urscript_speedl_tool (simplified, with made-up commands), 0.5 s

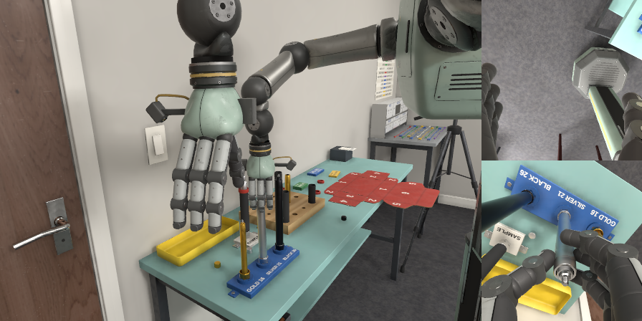R 45 350 829, 1 100 1, -11 1 -99, 17, tips 0 -15 144, 23 8 145, 0 19 147, -23 9 144. L -35 157 408, -1 100 0, 32 0 95, 126, tips 0 76 145, 23 -74 147, 0 -74 147, -23 -74 147. Base. Camera 524, -1 26 97, 100 4 0

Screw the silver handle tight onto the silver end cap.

right: speedl(in_tool([0.003, 0.003, 0.002, -0.01, 0.01, 2.19]), a=5)
right: rq_move(252)
right: set_thumb([0.000, -0.007, 0.004])
right: set_index([0.000, 0.002, 0.001])
right: set_middle([0.000, 0.007, 0.004])
right: set_ring([0.000, 0.003, 0.003])
left: speedl(in_tool([0.000, 0.000, 0.000, 0.00, 0.00, 0.00]), a=5)
left: rq_move(0)
left: set_thumb([0.000, 0.000, 0.000])
left: set_index([0.000, 0.000, 0.000])
left: set_middle([0.000, 0.000, 0.000])
left: set_ring([0.000, 0.000, 0.000])
set_base([0.000, 0.000, 0.000])
